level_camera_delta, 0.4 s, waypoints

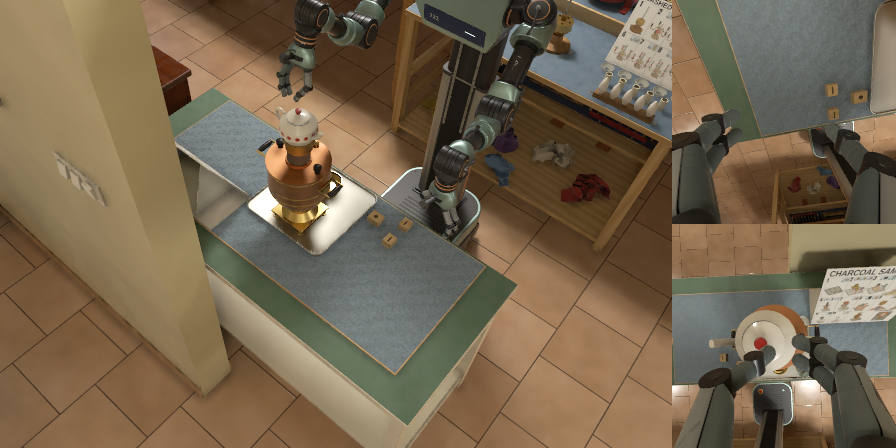R -82 1146 1329, -22 94 -26, -77 -1 64, 17, tips 0 -18 146, 12 17 147, -12 16 146. L 330 1353 1052, 0 100 -1, -57 1 82, 92, tips 0 55 145, 12 -55 146, -12 -54 147. Base. Camera 1664, 3 80 61, 100 -4 0

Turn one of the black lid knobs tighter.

R495498558479499519501t500500499i500500500m500500500 L499500501500500500499t500500500i500500500m500499500 B500500500
